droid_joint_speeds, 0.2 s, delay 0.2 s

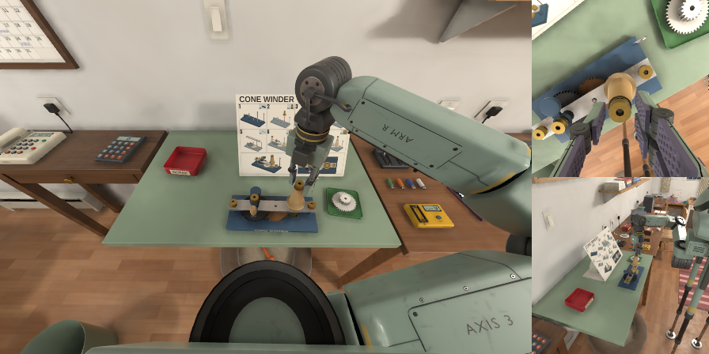R joints 85 107 -63 129 -60 99 82, 536 -86 178, 0 0 -100, -53 -85 0, 33. Torso joints 575. Base. Head 1 49. Camera 234 1 542, 66 1 -75, 1 -100 0

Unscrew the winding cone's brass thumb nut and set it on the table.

[-0.02, 0.02, -0.03, -0.03, 0.02, 0.01, 0.03, 0.90, 0.000, 0.000, 0.000, 0.00, 0.00, 0.00]
